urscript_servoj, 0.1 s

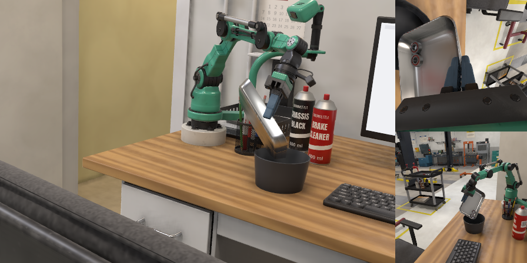R joints -18 38 93 -27 82 146, 452 63 193, 28 -39 -88, 74 -49 45, 3. Camera 1629 -323 460, -95 18 -25, 17 98 6
servoj([-0.3179, 0.6635, 1.6258, -0.4773, 1.4226, 2.5504])
rq_move(247)

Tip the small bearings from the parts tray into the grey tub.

servoj([-0.4241, 0.7536, 1.6346, -0.6385, 1.5062, 2.5764])
rq_move(255)
